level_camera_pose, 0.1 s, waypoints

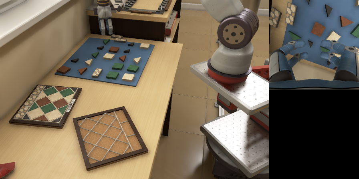R -152 563 1282, 1 100 0, 24 -1 -97, 37, tips 18 -29 131, 18 25 131, -18 25 131, -18 -25 131. Base. Camera 670, 0 59 81, 100 0 0
R462641571501600500524499403037t500500500i500500500m500500500r500500500 B500500500

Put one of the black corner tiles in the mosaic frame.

R458644572501600500522500403034t500504500
